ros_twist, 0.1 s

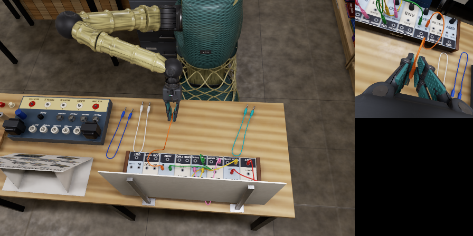R 628 -138 1012, 52 -3 -85, -3 -100 1, 12. Base. Camera 1233 19 2160, -46 -10 -88, -8 99 -7

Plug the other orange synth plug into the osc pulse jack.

twist: {linear: {x: 0.175, y: 0.212, z: 0.003}, angular: {x: -0.04, y: -1.08, z: 0.19}}
gripper: {position: 0.000}
cmd_vel: {linear: {x: 0.000, y: 0.000}, angular: {z: 0.00}}
